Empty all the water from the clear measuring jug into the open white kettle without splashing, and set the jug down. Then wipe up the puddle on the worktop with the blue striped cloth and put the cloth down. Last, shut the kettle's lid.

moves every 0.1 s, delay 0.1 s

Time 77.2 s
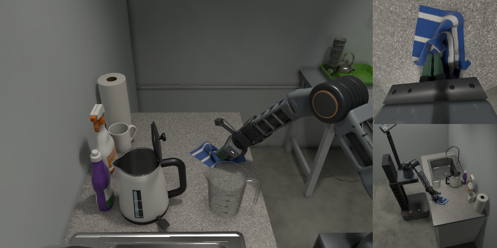C535 R531690466448582524542500591003e587588403

R511504506
R509504511
R505504514
R500504516
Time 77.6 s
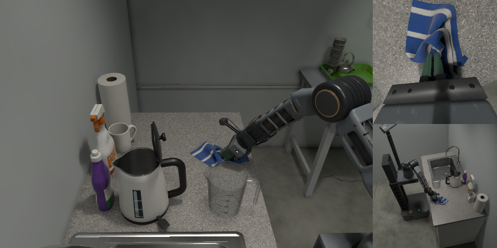C535 R535691469448582523541500591003e589589405

R494502514
R488501511
R484499505
R482497498
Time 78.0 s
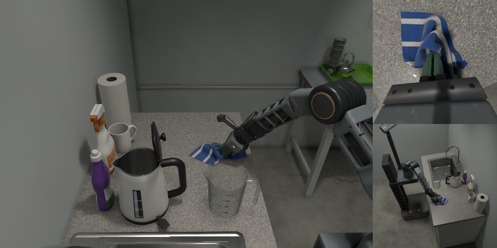C535 R533691474448582523542500591003e588592407

R483496490
R486497484
R494499479
R502502477
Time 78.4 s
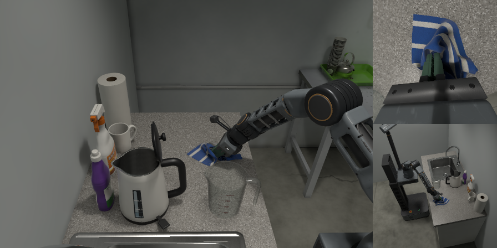C535 R526690469448582524542500591003e585591404

R513503480
R522503486
R529502497
R531502507
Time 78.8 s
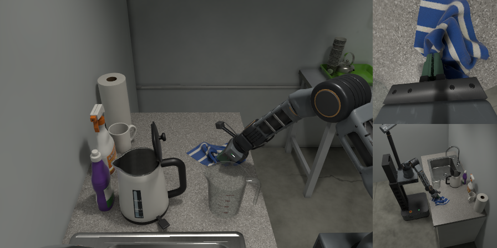C535 R533691461448582524542500591003e587586401

R526502519
R517503527
R504503532
R493501532
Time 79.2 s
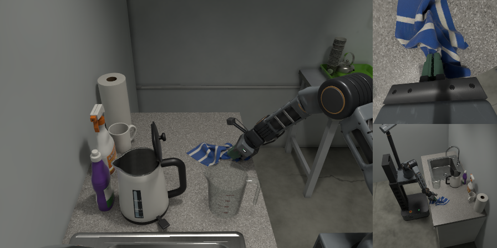C535 R542691470448582523541501591003e592587405

R483499526
R475495518
R471492506
R470492496
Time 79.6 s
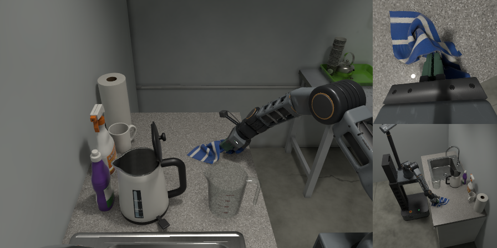C535 R535690479448582523541500591003e590594409

R472494486
R475496478
R482498472
R491500468
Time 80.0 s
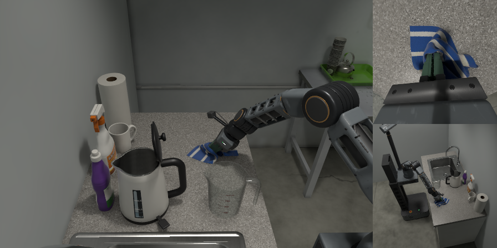C535 R523688473448582524542500591003e585593406

R503502468
R513503470
R523503478
R530502486
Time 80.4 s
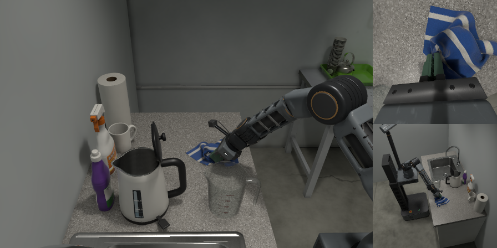C535 R526688460448582524542500591003e584587400

R533502496
R533502504
R530503514
R525502522
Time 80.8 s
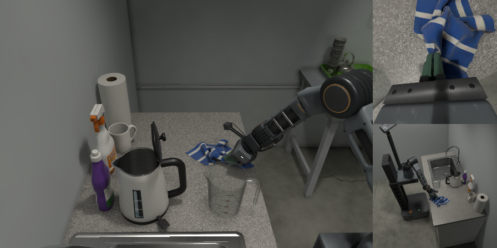C535 R539689459448582524542500591003e590582399

R515502529
R506502533
R494502534
R484502531
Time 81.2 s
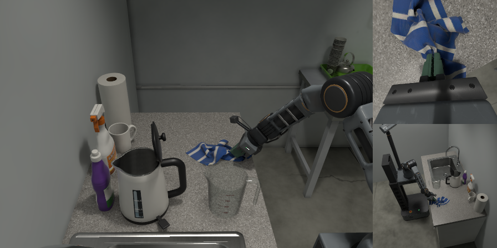C535 R545690472448582523541500591003e594586405

R474502524
R469501515
R466500503
R467500494
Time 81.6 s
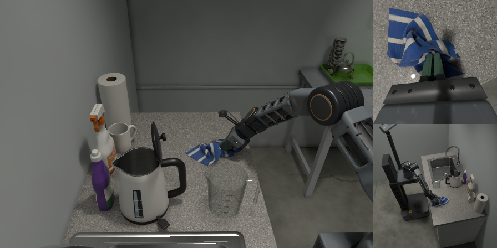C535 R534691480448582523541500591003e590595410

R473499486
R482497483
R491497488
R497498496
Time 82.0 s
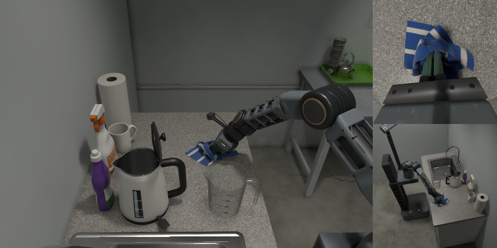C535 R524690475448582524542500591003e584596407

hold
hold
hold
hold
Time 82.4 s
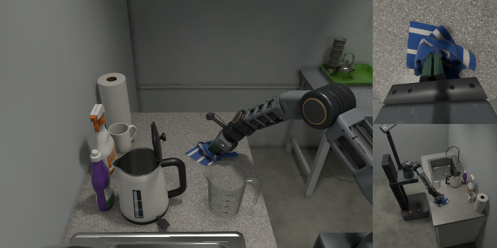C535 R523690474448582524541500591003e584595406

R499495501
R498488501
R496477502
R493469504
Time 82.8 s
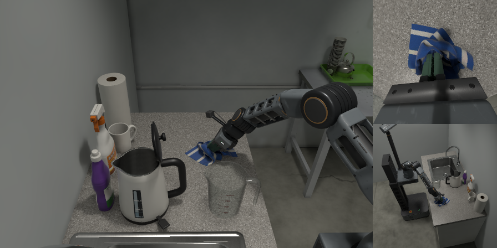C535 R523687475448582524541500591003e584594406

R488463508500502500500
R483461512500503500500
R478466515500506500500
R475474518500509500500
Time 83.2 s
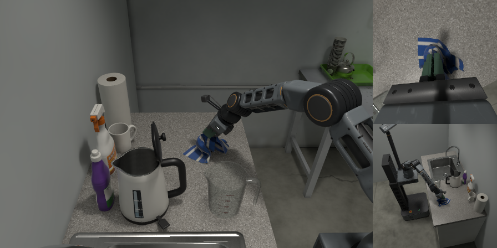C535 R517671479448582525544500590003e584590403

R473485519499512500500
R472492519499514500500
R473500518500515500500
R476507516501516500500
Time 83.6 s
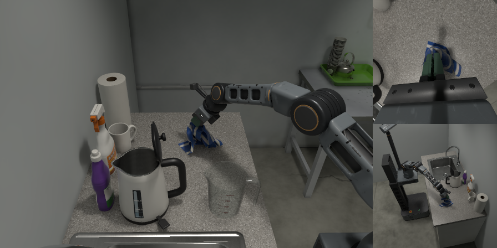C535 R505665487454583533559501580003e578598405

R480515512502515500500
R485521509502513500500
R490528506501508501500
R495532503500505501500
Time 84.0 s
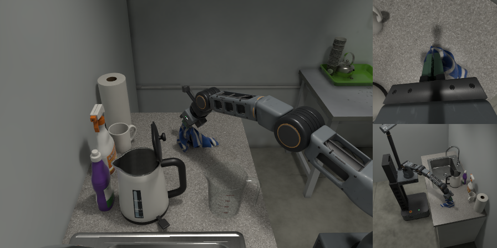C535 R498672491462582542574500567003e571612406

R498531501
R499526500
R500519500
R501512500
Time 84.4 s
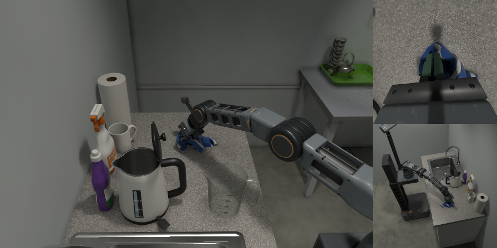C535 R497685492462582543576500565003e569622407

R501505500
R500502500
hold
hold
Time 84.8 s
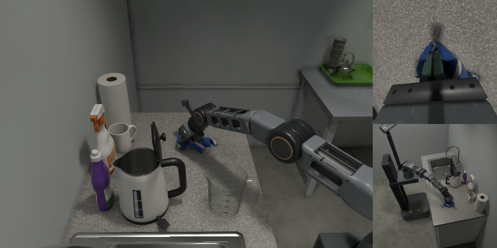C535 R497687492462582543576500565003e569624408

R500499500500500500540
R500499500500500500540
R500500500500500500540
R500500500500500500540
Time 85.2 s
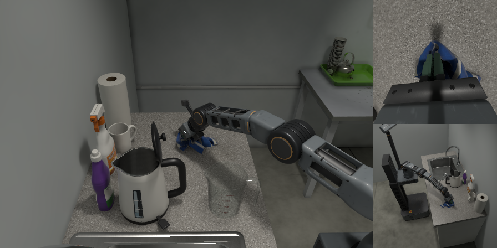C535 R497687492462582543576500565003e569624408

R500500500500500500540
R500500500500500500540
R500500500500500500540
R500500500500500500540
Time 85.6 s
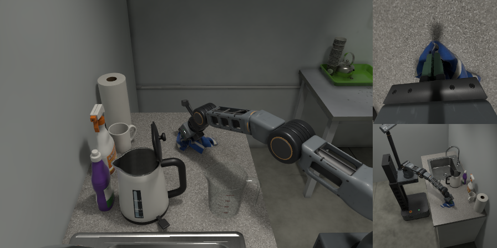C535 R497687492462582543576500565006e569624408

R500500500500500500535
hold
hold
hold
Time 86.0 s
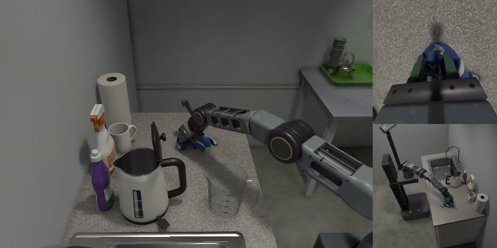C535 R497687492462582543576500566042e569624408

hold
hold
hold
hold
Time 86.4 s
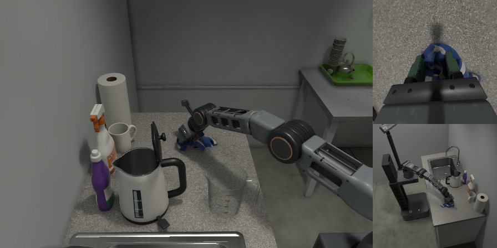C535 R497687492462582543576500565045e569624408

R500495499
R501488499
R501479499
R502472498
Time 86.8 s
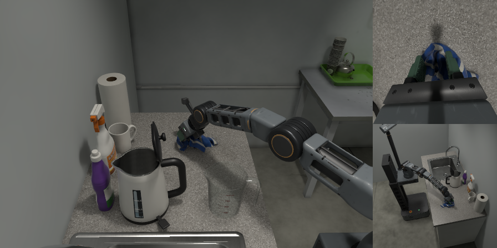C535 R497684492462582543576500566045e569622407

R500464494500498499500
R498459488500496499500
R495455481500492499500
R494454474500489499500
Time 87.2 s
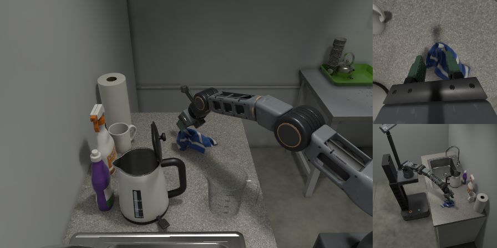C535 R497668488461582542573500569045e570611405

R493455467500485499500
R492456461500483499500
R493456458500482499500
R495458456500482499500
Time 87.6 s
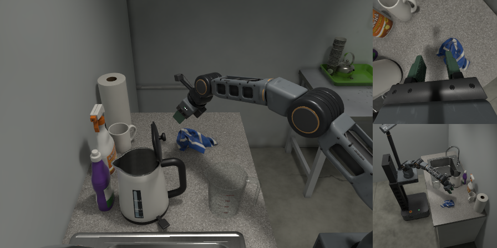C535 R493649474454583533556498583045e573594398

R498461453499481500500
R500465450498481501500
R502470447498481501500
R502475444498480501500
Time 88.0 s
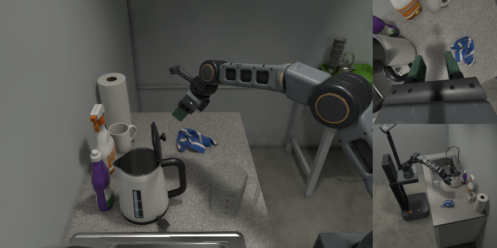C535 R493632453446582519532499595045e579579387

R502483441498479501500
R501489441498479500500
R499496446499481500500
R496500454500483500500
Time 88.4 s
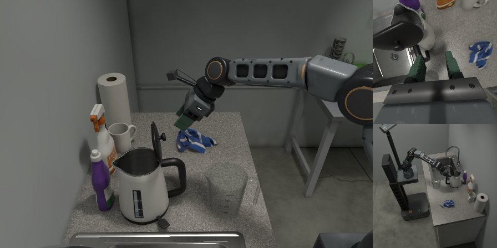C535 R493625429443582501503501600045e586569377

R496503466500487500500
R496503479500492500500
R498502490500496500500
hold
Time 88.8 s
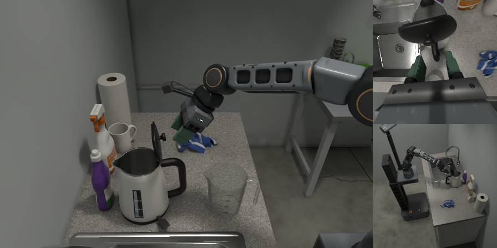C535 R492626416443582492487500599045e588567372

R500500500
hold
R499500500
R497500499
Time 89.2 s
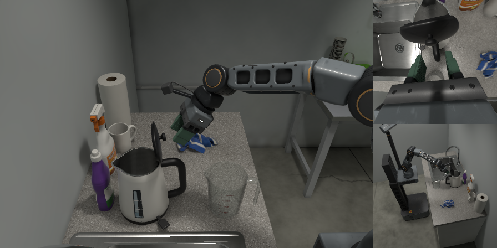C535 R492626416443582492486500599045e588567371

R493501499
R488502498
R483502496
R480502495
